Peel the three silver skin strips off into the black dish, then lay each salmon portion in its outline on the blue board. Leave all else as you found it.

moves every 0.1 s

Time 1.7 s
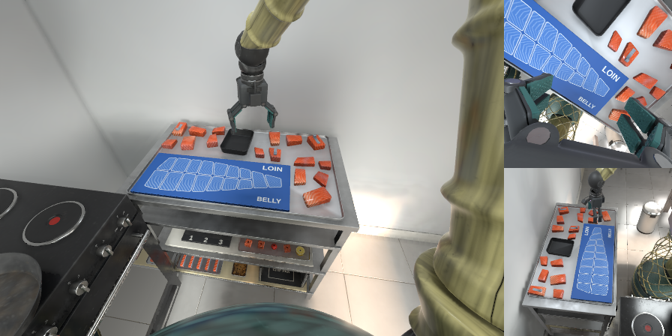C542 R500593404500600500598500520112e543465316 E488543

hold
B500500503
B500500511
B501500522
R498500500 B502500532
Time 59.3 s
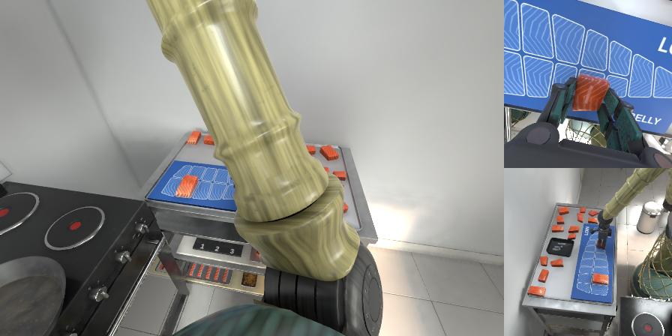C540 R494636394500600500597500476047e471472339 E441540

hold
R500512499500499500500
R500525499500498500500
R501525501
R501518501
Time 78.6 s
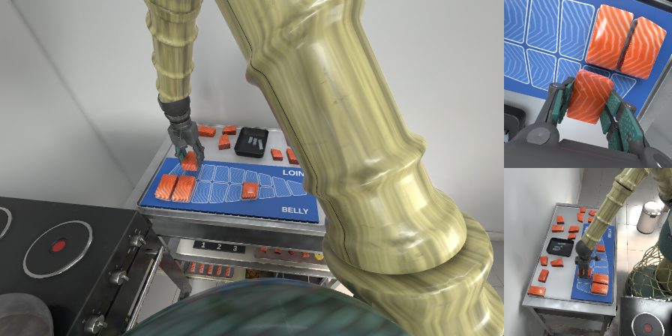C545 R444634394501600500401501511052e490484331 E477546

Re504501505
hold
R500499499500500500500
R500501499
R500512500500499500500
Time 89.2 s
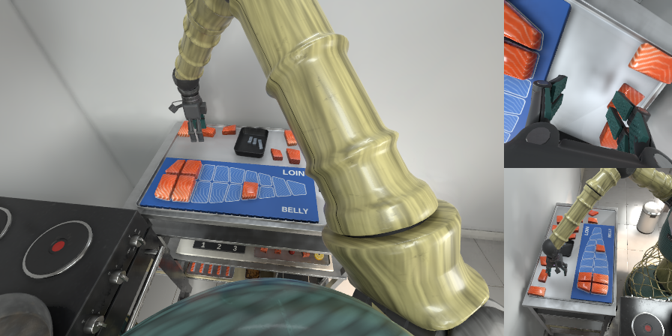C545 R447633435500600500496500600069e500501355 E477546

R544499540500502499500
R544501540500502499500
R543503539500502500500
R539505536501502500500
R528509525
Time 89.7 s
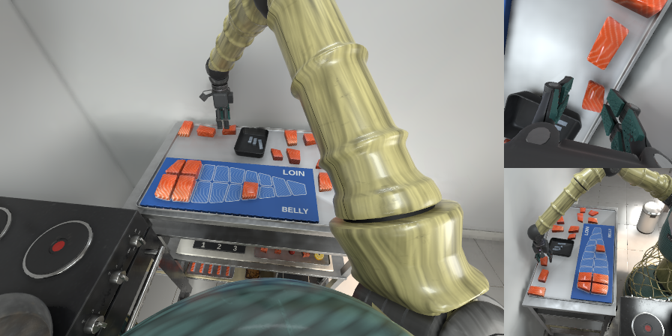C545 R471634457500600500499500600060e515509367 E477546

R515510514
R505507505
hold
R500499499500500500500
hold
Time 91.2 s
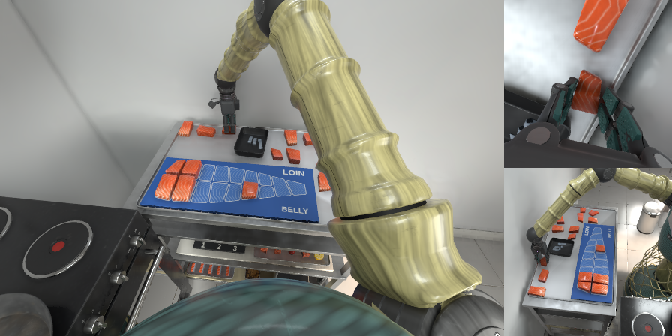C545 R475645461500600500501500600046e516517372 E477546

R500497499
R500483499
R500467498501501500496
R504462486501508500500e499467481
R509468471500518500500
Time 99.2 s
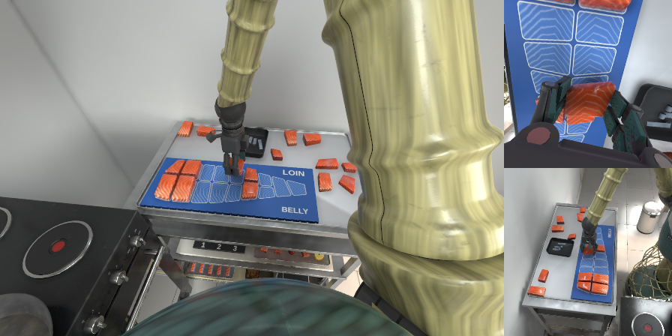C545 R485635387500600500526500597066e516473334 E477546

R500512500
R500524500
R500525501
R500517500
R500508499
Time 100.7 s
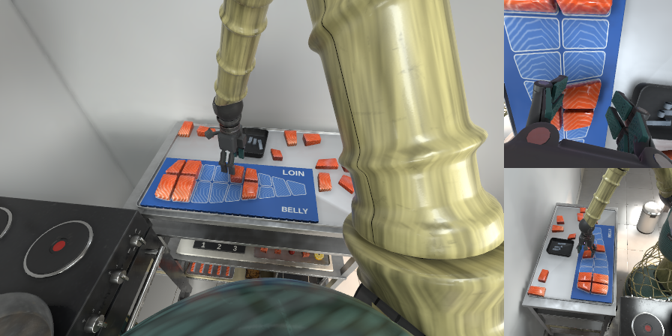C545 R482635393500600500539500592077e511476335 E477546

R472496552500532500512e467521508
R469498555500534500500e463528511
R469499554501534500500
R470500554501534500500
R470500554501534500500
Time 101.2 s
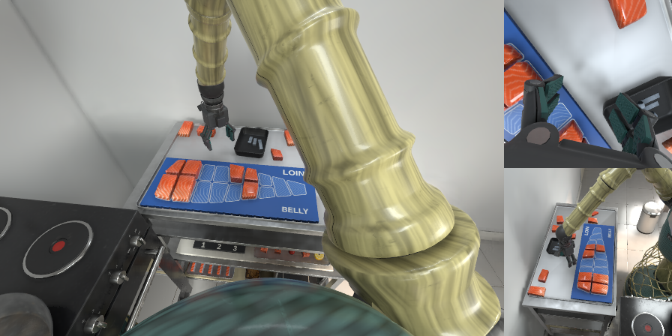C545 R466634423500600499586500551089e492491341 E477546

R470500555501535500500
R469501554501535500500e478542521
R470503552501533501500e487544525
R474507549502530501500e488546524
R482512535502522500500
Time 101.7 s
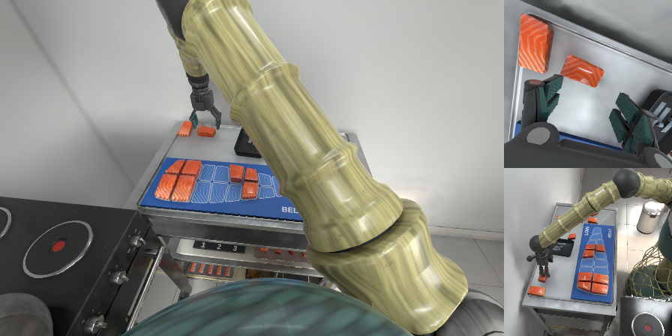C545 R450635451500600499599500489089e480515353 E477546

R489513520501513500500
R496508508501506501500
hold
hold
hold
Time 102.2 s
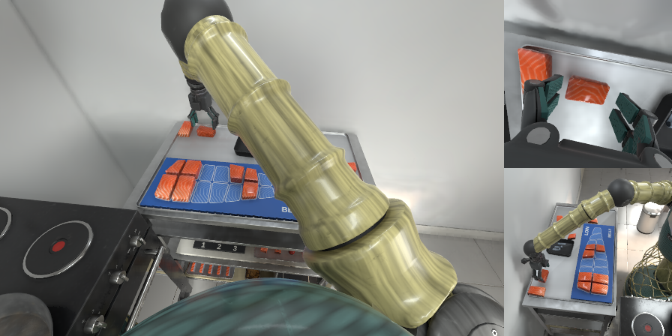C545 R447639457500600500597500477089e478523356 E477546

R499513500
R499524499
R499524499
R499516500
R500508499
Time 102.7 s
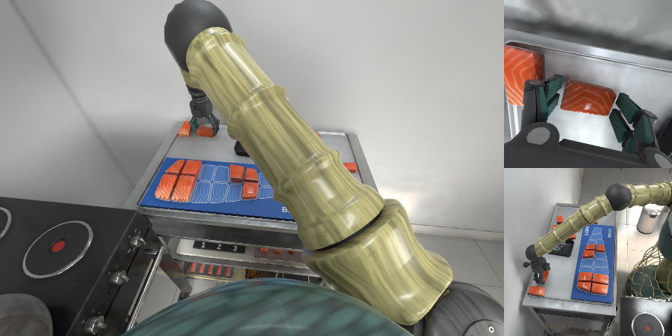C545 R447648456500600500597500477089e478528358 E477546

R501503499500500500482
hold
hold
hold
R499498500
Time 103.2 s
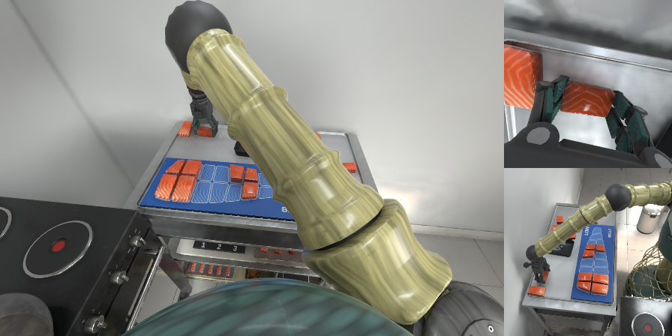C545 R447649457500600500597500477073e478528358 E477546

R499485500
R500470497500498500497
R503462485501490500497
R505466471500480500500
R508478456500468499500
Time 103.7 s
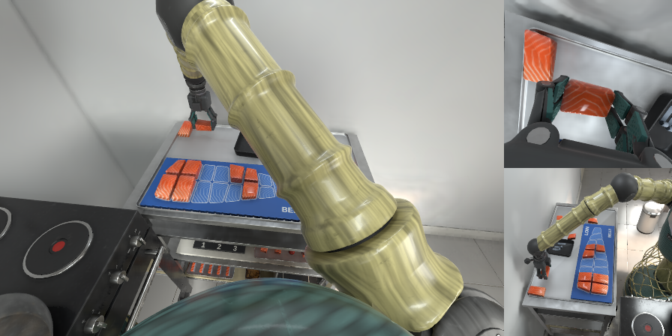C545 R448635450499600500600501493073e480514352 E477546

R510491446500459499500
R511497440499455499500
R510499439499455499500
R510500439499455499500
R510500439499455499500
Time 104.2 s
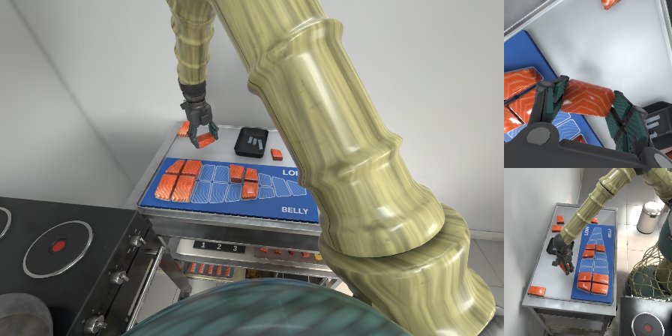C545 R453633418500600501573499568073e491490340 E477546

R510501440499455500500
R509502444498458500500e525478491
R507505457499468499500e516487494
R504507472499480499500e510495499
R502506487499490500500e505499502
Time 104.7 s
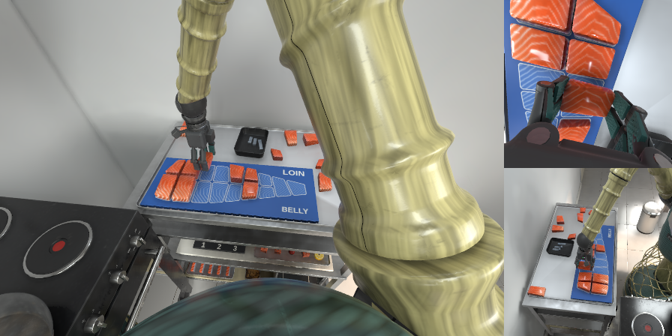C545 R457634393500600501515499599073e502480335 E477546

R501502497
hold
hold
R499513500
R500525500499501500500
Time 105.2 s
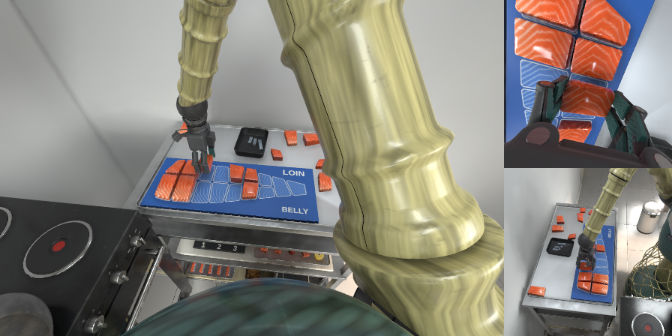C545 R457637392500600500512500599073e502481337 E477546

R500525500
R500516500
R500508499
R500503500501500500509
hold
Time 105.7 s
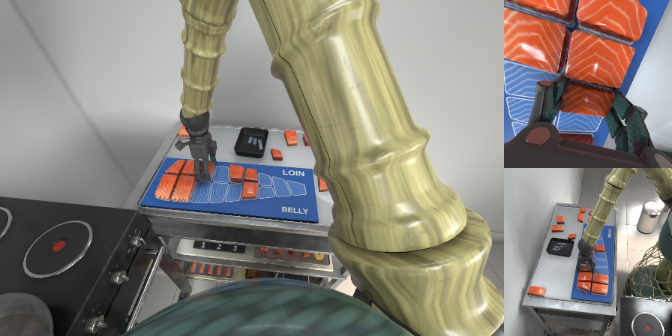C545 R457645392500600500513500599076e499486341 E477546

hold
hold
R500497499
R500485499
R503474500500502500500
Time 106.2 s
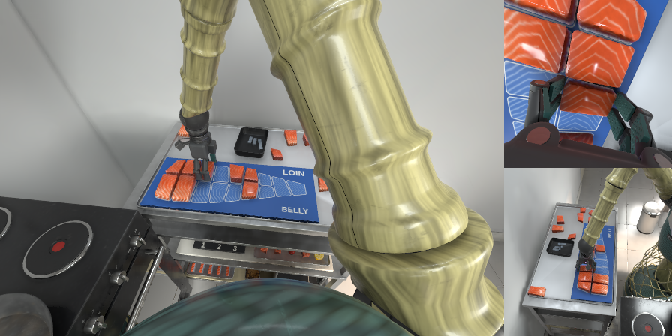C545 R457643391500600500513500599082e500485339 E477546

R516471501500510500500
R532477501500520500500
R548487502500529500500
R559495503500536500473
R563498503499539500500
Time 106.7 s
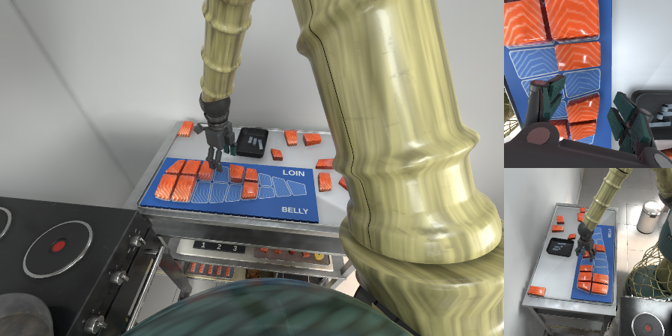C545 R477633393500600500553500585082e508475333 E477546

R563499503499540500500
R563500503500539500500
R563500503500539499500
R563500503500539499500e508497500
R563500503500539499500e508498502
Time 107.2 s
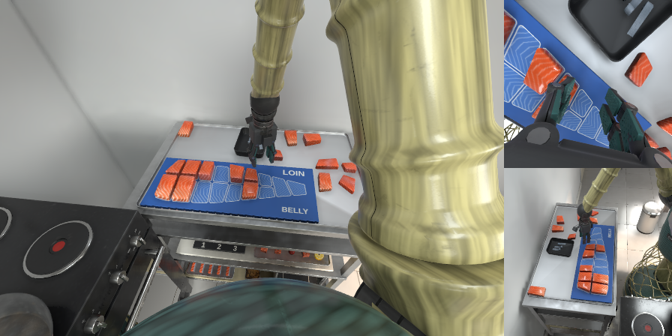C545 R512633394499600500597501525055e518472332 E477546

R563500502500539499500e511500504
R564500503500539499500e512501506
R564500503500540499500e511503508
R563500503500540499500e511504510
R563500503500539499500e511506511
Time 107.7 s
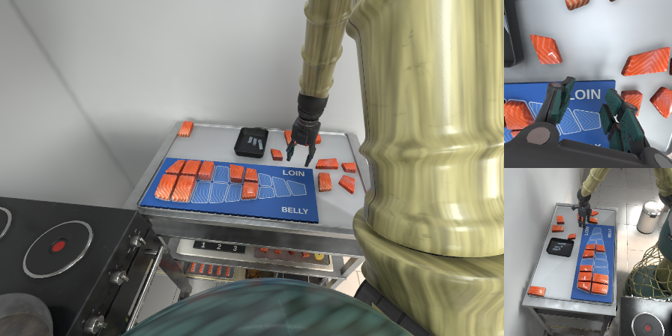C545 R547633396499600500587501451055e527472336 E477546

R563500503500539499500e510508513
R563500503500539500500e510510515
R563500504500539499500
R561502504500538499500
R557504503500535499500
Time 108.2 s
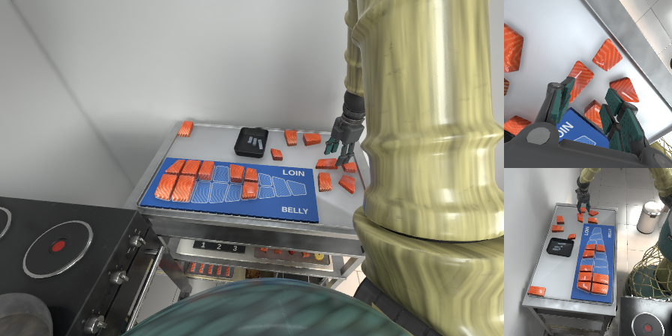C545 R582633397499600500530500405055e534478345 E477546

R542509502500525499500
R525512501500515499500
R510507501500507499500
hold
R499499499
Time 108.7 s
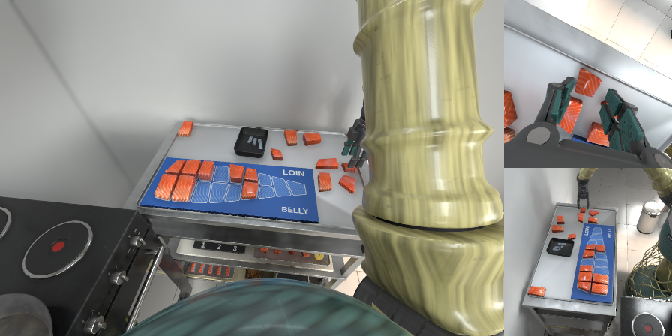C545 R595637398499600500503500400055e539483351 E477546

hold
R500502500
R499511502500499500500
R499520503500498500500
R499521502500498500500
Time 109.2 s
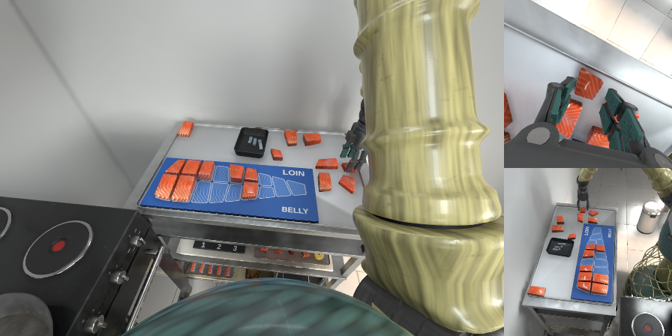C545 R595642399500600500505500400055e541486354 E477546

R500516501
R500510499
R499506499
R499503500
R500502500501500500486
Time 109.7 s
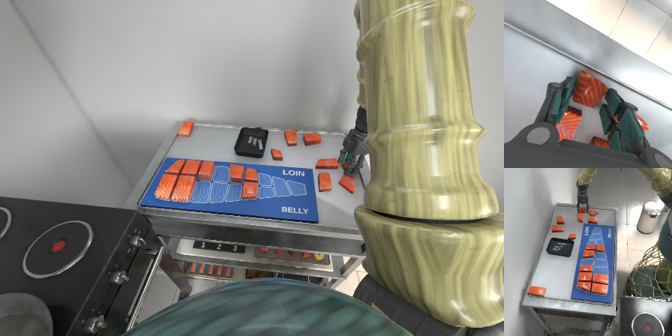C545 R595648399500600500506500400055e544489357 E477546

hold
hold
hold
R499497500500500499493
R500485500
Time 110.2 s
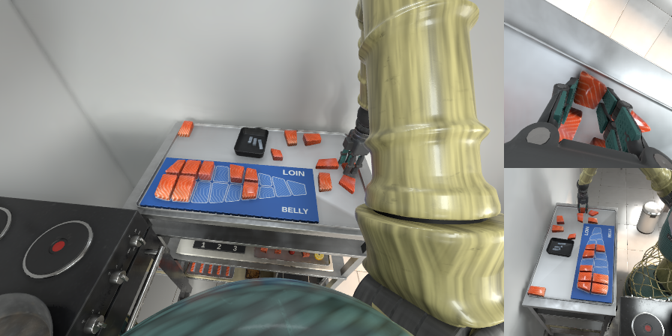C545 R595648399500600501506501400043e544488356 E477546

R499473499500499500500
R492466496500492500506
R485466493500483500500e485478476
R475477490499472500500e492478475
R467489487499463500500e503479476
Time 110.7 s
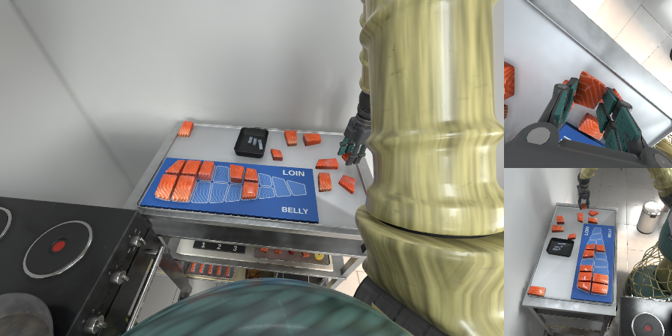C545 R589633396500600501531501405043e539477345 E477546

R463497486499458500500
R463499486500457500500
R463500486500458500500
R462499485500458500500
R463500485499458500500
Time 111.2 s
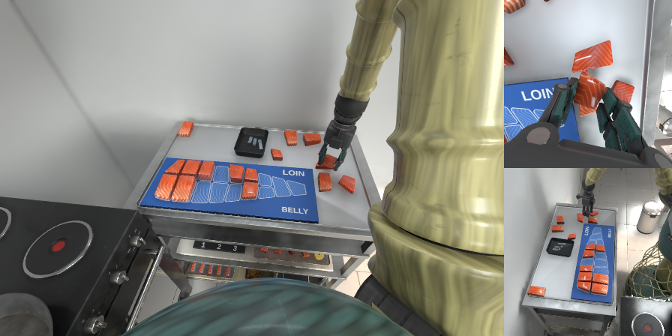C545 R568632388501600501591500458043e542469334 E477546

R463500485499457500500
R463500486499458501500
R463499485499458501500
R463499486500457501500
R462500486500458500500
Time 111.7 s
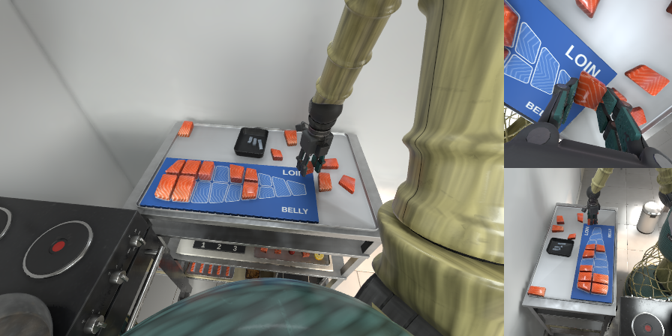C545 R547632381500600500592500538043e545465329 E477546

R463500486500458500500
R463500485500458500500
R463500485499458501500
R463500486499458501500
R464501486500459500500
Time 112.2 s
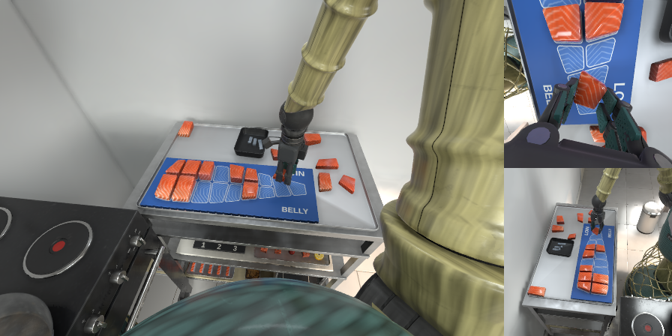C545 R527632373500600500535500594043e544464327 E477546

R466502487500462500500e494501502
R474504490499471501500e496503505
R484507493499481501500e498505507
R493505497500491501500e501504506
Re502501503
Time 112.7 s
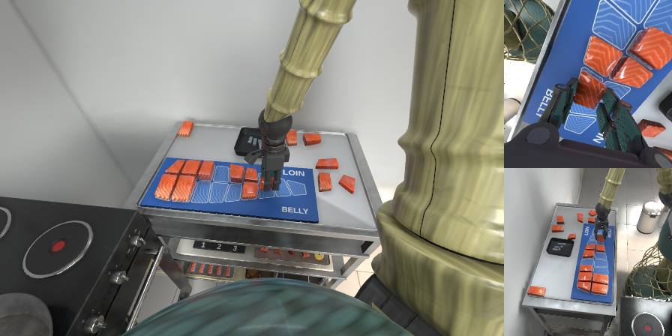C545 R515634368500600500488500599043e541465329 E477546

hold
hold
R500500500
hold
R500500500
hold
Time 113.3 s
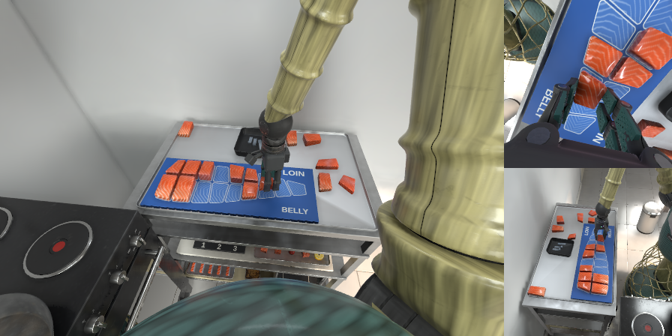C545 R515634368500600500488500599043e541465329 E477546

hold
R501513500
R502525500
R501525501
R500517501
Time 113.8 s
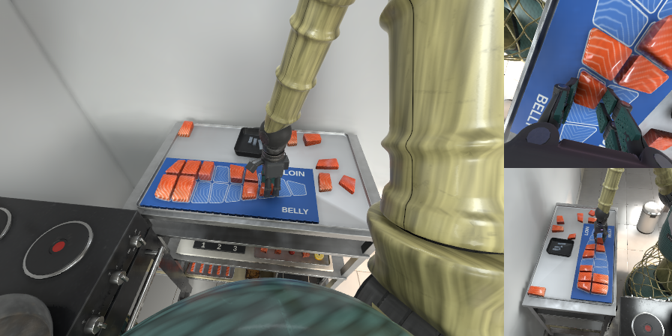C545 R516644368500600500488500599043e537470336 E477546

R500508499
R500503499500500500511
hold
hold
hold
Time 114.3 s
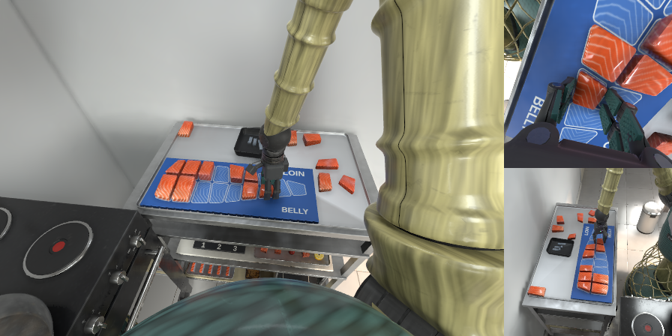C545 R515645368500600499488500599054e536472338 E477546

R500497499
R500485499
R500474502500498500500
R502473512500488500500
R505480524500477499500
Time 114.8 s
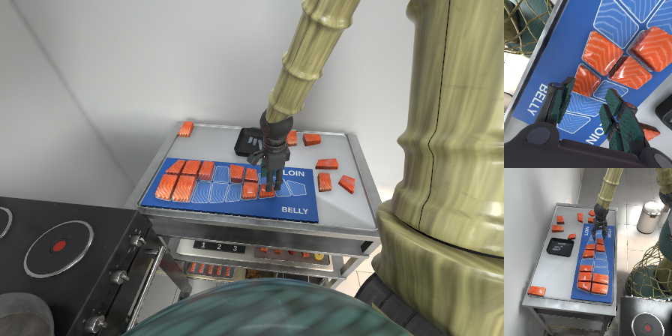C545 R516635373500600500476500597054e543467333 E477546

R508489536500468499500
R509496543500461500496
R509499545500458500500
R510501545500458500500
R509501546500458500500
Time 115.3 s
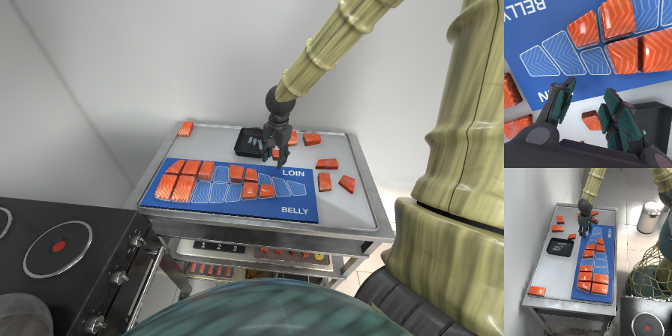C545 R521633396500600499416500554050e571478343 E477546

R509501545500458500500
R509502544501459500500
R508504540501462500500
R505509529501471500500
R502511518501482500500
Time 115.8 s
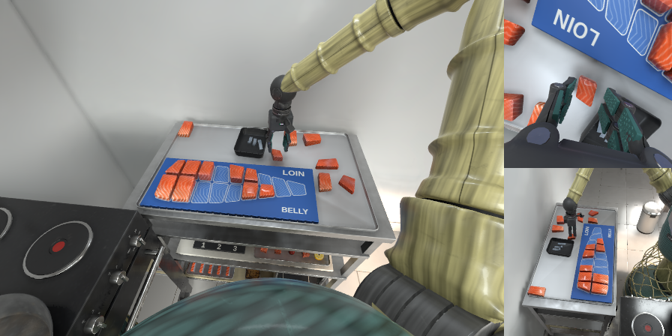C545 R526636416500600500400500490050e591497354 E477546

R500507508501492500500
hold
hold
hold
hold
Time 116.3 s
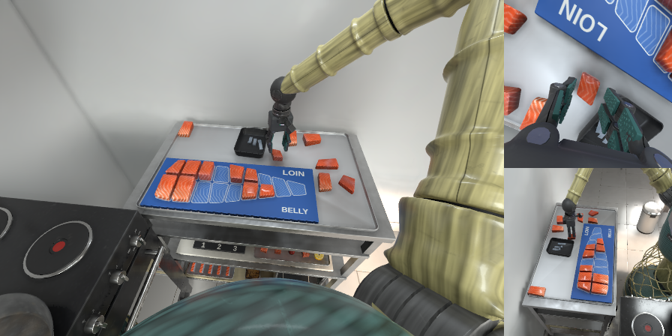C545 R526637418500600500401500486050e592499356 E477546

hold
R498499499
hold
hold
R500500500
hold
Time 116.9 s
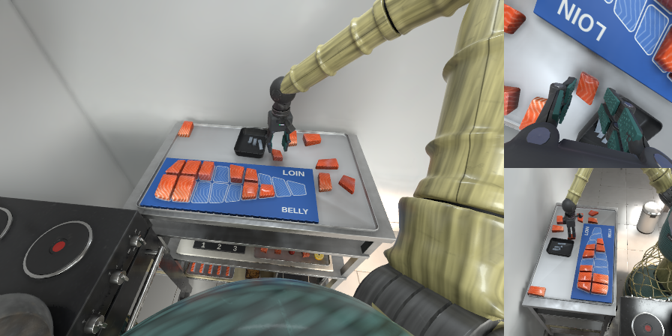C545 R526637418500600500401500487050e591499356 E477546

R500502501500501500500
R501506502499502500500
R501512502499502500500
R500518502
R500519500
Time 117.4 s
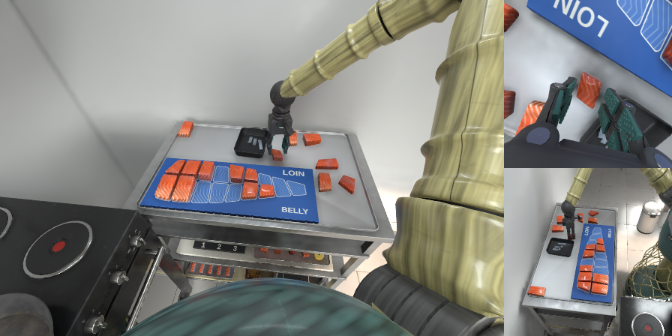C545 R526643419500600499401500489050e590502359 E477546

R500516499
R499510499
R499504499
R500501499501500500483
R500500500
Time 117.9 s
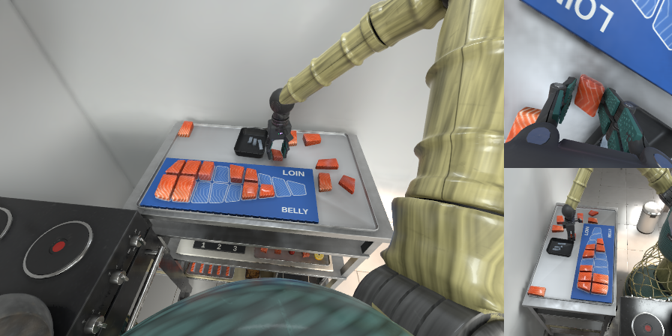C545 R526648418500600500401500489050e588504361 E477546

hold
hold
hold
hold
R500490499500500500495
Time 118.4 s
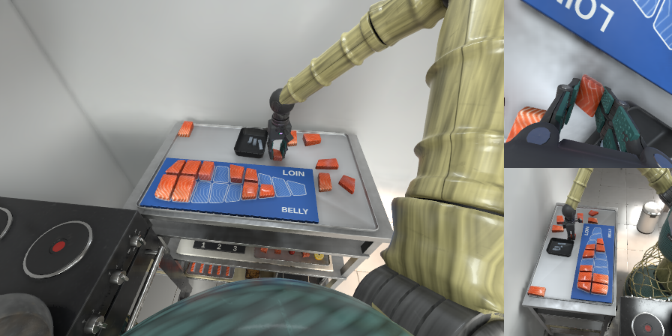C545 R526648419500600500401500489036e588503361 E477546

R500473499
R497464492
R493466479
R488477464
R483488451
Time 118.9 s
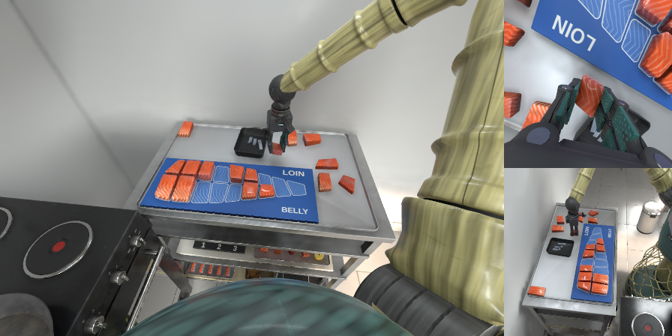C545 R523633410500600501401500489036e590493352 E477546

R482496445
R482500444499499500500
R484503453
R489506468
R494506483
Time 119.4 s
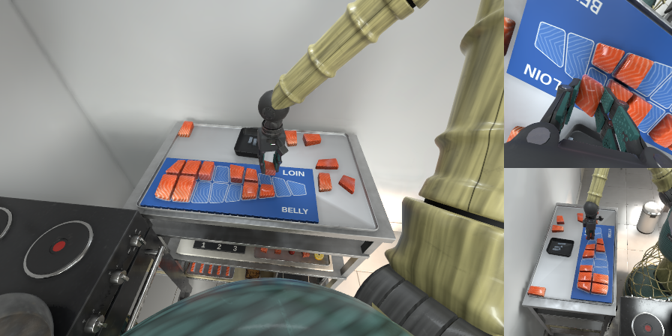C545 R515633384500600501401500488036e581482345 E477546

R498504493
hold
hold
hold
R499505503500498500500
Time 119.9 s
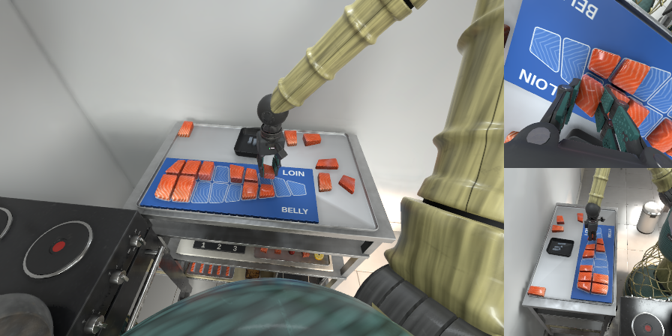C545 R514634382500600500401500488036e580482345 E477546

R499511505
R499517504500499500500
R499518501
R499515499
R500511499
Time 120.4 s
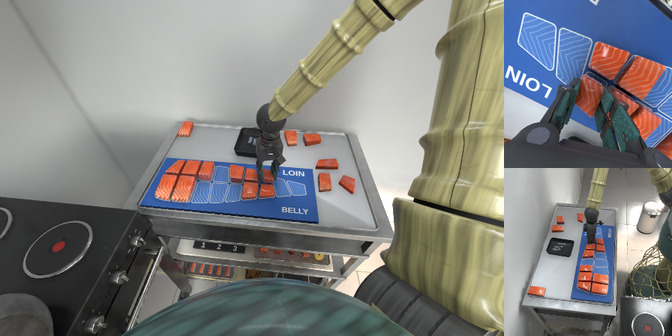C545 R514642384500600500401500486036e575486351 E477546

R501506500
R501502500500500500510
R500500499500500500507
hold
hold
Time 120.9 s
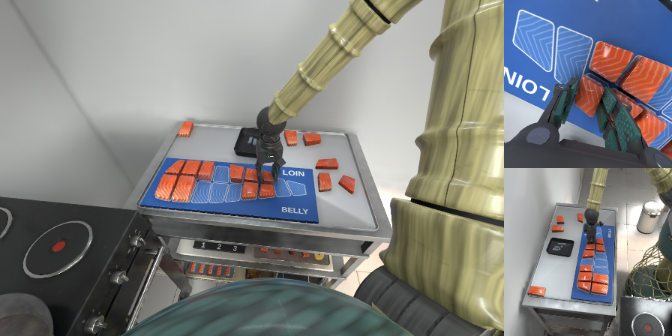C545 R514644384500600500401500486043e574487352 E477546

R500498500
R500486500
R502476500
R514483500
R527497501e527502491
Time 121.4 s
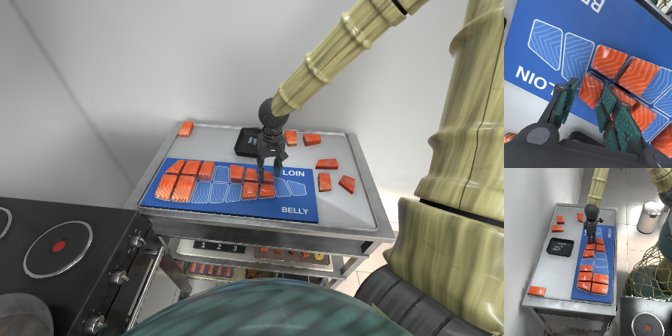C545 R517637384500600500401500486043e581484348 E477546

R532505502500501500500e526505493
R530508502e520505496
R518512501500501499500e506506503
R504517499
R493513499
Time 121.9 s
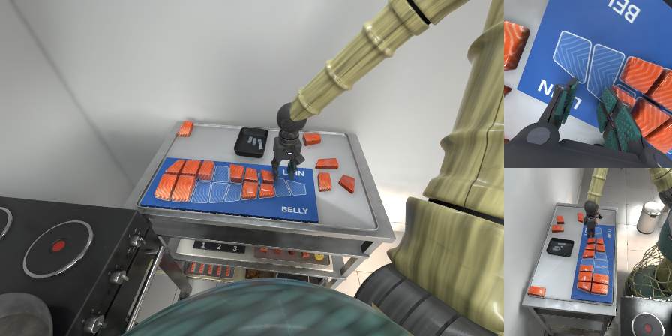C545 R529643385500600500401500487043e588487347 E477546

R489504499
R492499498
hold
hold
R499500501
